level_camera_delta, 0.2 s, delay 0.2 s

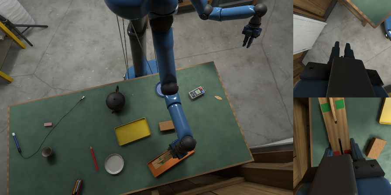R 148 1133 53, -22 97 -13, -56 -1 83, 44. L 668 1046 743, 4 91 -42, -66 34 67, 18. Base. Camera 1286, 0 94 33, 100 0 0

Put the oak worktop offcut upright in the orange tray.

R489511487499509500484 L500500501500500500500 B500500500
